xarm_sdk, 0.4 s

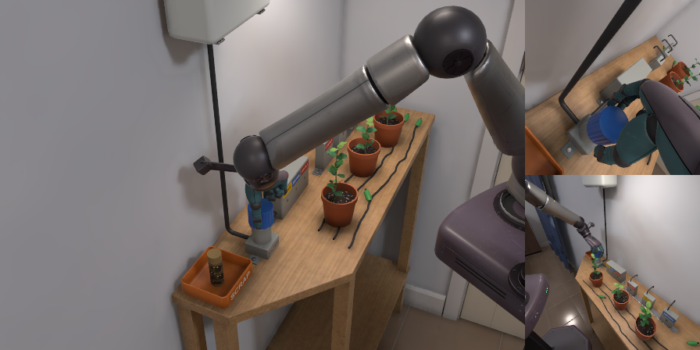R 407 385 107, 0 0 -100, 76 -65 0, 59, tips 15 10 124, 24 84 126, 6 84 125, -10 40 64, -21 39 58. Camera -359 847 851, 69 -42 -59, -55 -84 -4
arm.set_servo_cartesian([407.2, 385.5, 107.0, -179.8, 0.0, 49.7])
arm.set_gripper_position(523)
arm.move_thumb(15.2, 9.9, 124.4)
arm.move_index(23.9, 84.0, 125.9)
arm.move_middle(6.0, 83.9, 125.4)
arm.move_ring(-9.7, 40.1, 63.8)
arm.move_little(-21.3, 39.1, 57.6)

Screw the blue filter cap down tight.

arm.set_servo_cartesian([407.8, 385.4, 107.1, -179.7, 0.1, 84.8])
arm.set_gripper_position(518)
arm.move_thumb(15.0, 9.5, 124.4)
arm.move_index(23.9, 83.8, 125.9)
arm.move_middle(6.0, 83.7, 125.4)
arm.move_ring(-9.7, 39.9, 65.7)
arm.move_little(-21.4, 39.2, 59.1)
